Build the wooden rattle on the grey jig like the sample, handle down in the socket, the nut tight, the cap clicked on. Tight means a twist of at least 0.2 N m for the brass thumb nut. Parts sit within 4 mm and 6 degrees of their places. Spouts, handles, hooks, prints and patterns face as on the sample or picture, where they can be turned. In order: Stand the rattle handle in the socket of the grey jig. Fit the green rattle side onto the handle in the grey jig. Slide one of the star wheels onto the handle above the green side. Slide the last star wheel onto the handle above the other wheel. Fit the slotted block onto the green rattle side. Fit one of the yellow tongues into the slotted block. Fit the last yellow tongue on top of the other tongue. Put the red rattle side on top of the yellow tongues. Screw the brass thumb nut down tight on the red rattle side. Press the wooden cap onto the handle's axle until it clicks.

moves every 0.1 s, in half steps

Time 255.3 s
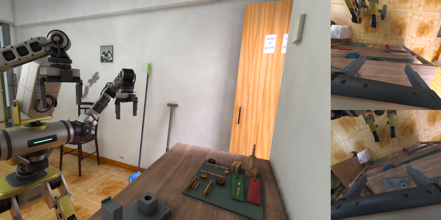C509 R411524401500600500554500584110e351504381 L452548474500600500554500584110e416517531

hold
R500498500 L500498500
R500490500e500490500 L500490500e500490500
R500478500e500478500 L500478500e500478500
R500468500e499466498 L500468500e500468500
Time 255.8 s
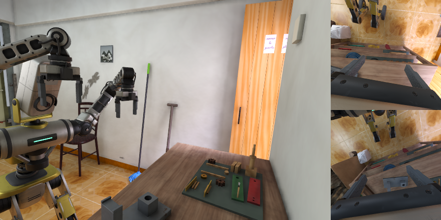C509 R411521401501600500554499584110e351502381 L452545474500600500554500584110e416515531

R500460500e500460500 L500462500e500460500
R500454500e504458503 L500454500e499456498
R500448500e501456515 L500448500e498456496
R500454500e498456510 L500452500e499458498
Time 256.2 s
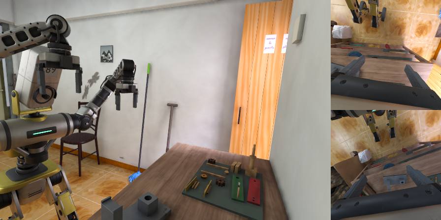C509 R411511401501600500554499584110e351492383 L452535474500600500554500584110e416506531

R498460501e500460500 L500460500e500460500
R502462499e500460500 L500462500e500460500
R502460499e500458504 L500460500e500460500
R500460500e501460497 L500460500e500460500
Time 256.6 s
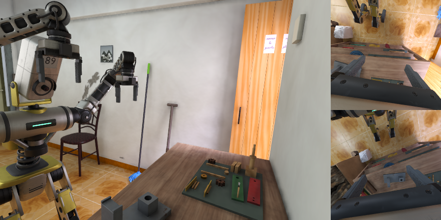C509 R411502401500600500554500584110e351483384 L452526474500600500554500584110e416497531

R498460501e501460497 L500460500e500460500
R500458500e498458505 L500460500e500460500
R500460500e500460500 L500460500e500460500
R500460500e501460497 L500460500e500460500
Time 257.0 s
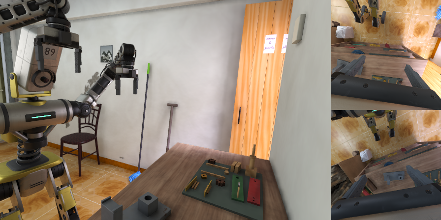C509 R411493401501600500554500584110e351474383 L452517474500600500554500584110e416488531

R500460500e500460500 L500460500e500460500
R500460500e499460503 L500460500e500460500
R500460500e500460500 L500460500e500460500
R500460500e500460500 L500460500e500458500
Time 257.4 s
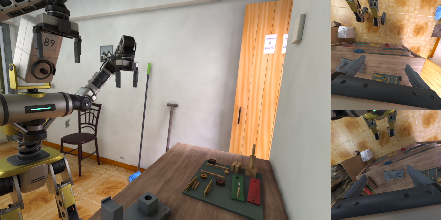C509 R411484401501600500554500584110e351465384 L452508474500600500554500584110e416479531

R500462500e501462493 L500462500e500460500
R500462500e502462495 L500462500e501460502
R500460500e501460497 L500462500e500460500
R500462500e501462493 L500462500e501460502
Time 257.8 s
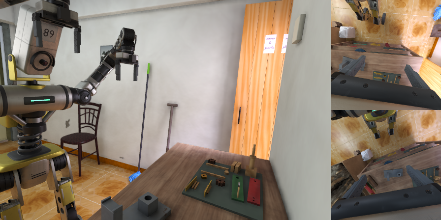C509 R411475401501600500554499584110e351456383 L452499474500600500554500584110e416470531

R500468500e499462489 L500468500e502462504
R500478500e497468493 L500478500e502472504
R500488500e496482497 L500488500e501484502
hold
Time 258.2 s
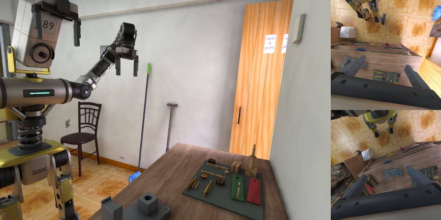C509 R411470401500600500554500584110e351450381 L452494474500600500554500584110e416463532

hold
hold
hold
B500500502
B500500508
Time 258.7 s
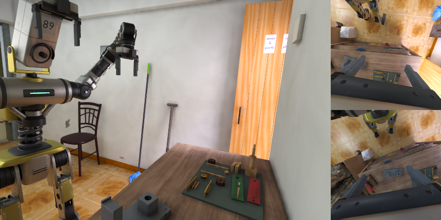C509 R411470401501600500553499585110e351450381 L452494474500600500553500585110e416463532

B501500518
B502500528
L501500502 B502500536
L501500502 B502500544
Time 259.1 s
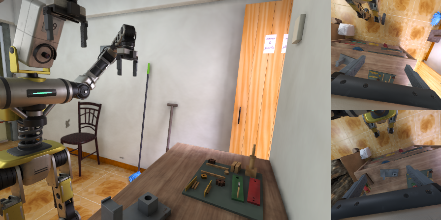C509 R416470407500600500545500589110e357450382 L450494484500600500545500589110e410463537

R501500502 B503500552
L499500503 B503500559
B503500565
B504500570
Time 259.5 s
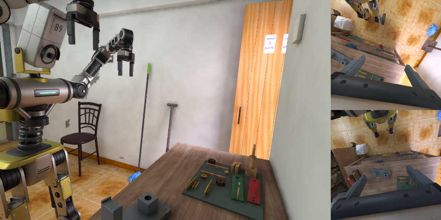C509 R425470422500600500528500596110e370450385 L443494503500600500528500596110e395464547

L498498501 B504501574
B504501577
B504500579
B504500580
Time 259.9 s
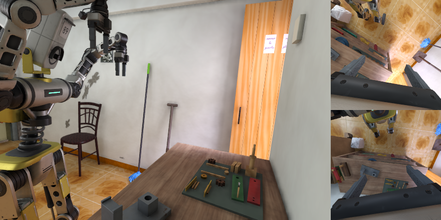C509 R431470441500600500504500600110e387450393 L430494525500600500504500600110e373464556

B504500579
B504500577
B504500575
B504501572
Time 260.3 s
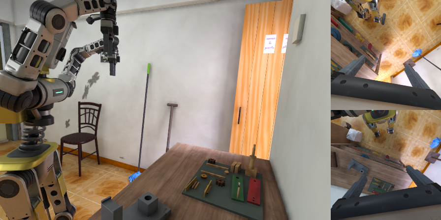C509 R433470462500600500480500598110e401450404 L412494543500600500480500598110e349464559

B504501567
B503500562
B503500555
B502500548
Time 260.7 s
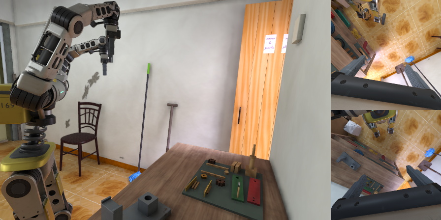C509 R431470477500600500463500593110e411450416 L395494553500600500463500593110e329464558

L502500499 B502500540
B502500531
B501500522
L502500499 B500500513
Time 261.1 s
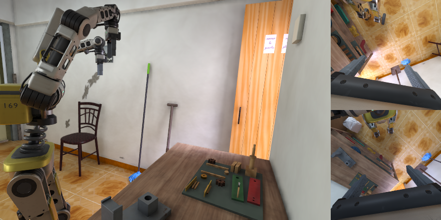C509 R429470485500600500455500589110e414450422 L387494557500600500455500589110e319464556

R501498497 L502500499 B502500505
B509500500
B520500499
B533500499
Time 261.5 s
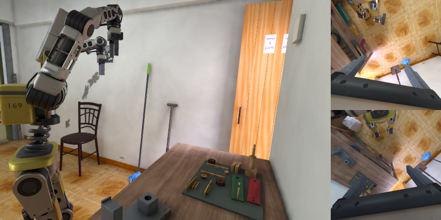C509 R433470487500600501455499589110e418450425 L391494559500600500455500589110e322463557

B544500500
B553500500
R503502501 B558500500
B562500499
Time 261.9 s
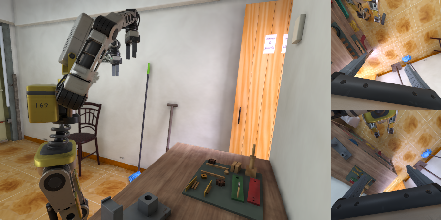C509 R455470498500600501455500589110e438450435 L413494570500600500455500589110e342463567

L500500500 B563500499
B560500500
B555500500
B549500500
